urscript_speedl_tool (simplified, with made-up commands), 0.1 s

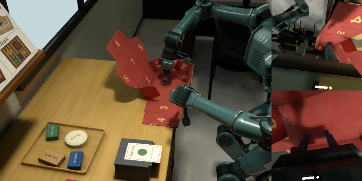R 116 828 1286, -13 99 3, -21 0 -98, 54. L 182 756 1017, 22 64 74, -95 -2 30, 57. Base. Camera 1644, -2 57 82, 100 3 0

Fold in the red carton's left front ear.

right: speedl(in_tool([0.000, 0.000, 0.000, 0.00, 0.00, 0.00]), a=5)
right: rq_move(128)
left: speedl(in_tool([0.016, -0.164, 0.108, 0.02, 0.39, 0.02]), a=5)
left: rq_move(122)
set_base([0.000, 0.000, 0.00])
